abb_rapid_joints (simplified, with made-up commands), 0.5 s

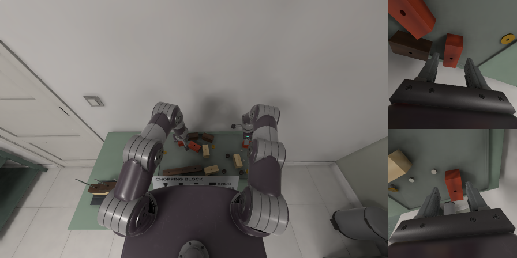R joints 15 78 0 70 -24 33 105, 527 -369 97, -4 -22 -97, 99 -17 0, 56. L joints -17 66 16 83 -105 13 137, 534 95 90, 36 12 -93, -29 96 1, 56. Torso joints 893. Base. Head 0 54. Camera 17 -2 939, 58 0 -81, 0 -100 0
T_ROB_R: MoveAbsJ [15.4,78.3,-0.4,70.3,-24.2,32.8,104.9], v10, fine, tool0;
T_ROB_R: g_MoveTo 56.0;
T_ROB_L: MoveAbsJ [-16.9,65.6,15.9,83.5,-105.0,13.0,137.2], v10, fine, tool0;
T_ROB_L: g_MoveTo 55.9;
Set_torso [892.9];
Set_base [0.0,0.0,0.0];
Set_head [-0.1,54.3];

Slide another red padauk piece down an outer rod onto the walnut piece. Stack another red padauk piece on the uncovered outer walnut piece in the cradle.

T_ROB_R: MoveAbsJ [16.1,85.4,-0.9,63.2,-23.9,33.0,103.5], v80, fine, tool0;
T_ROB_L: MoveAbsJ [-16.9,70.5,19.9,75.4,-108.7,12.8,141.0], v80, fine, tool0;
Set_base [0.1,0.0,0.0];
Set_head [0.0,54.3];
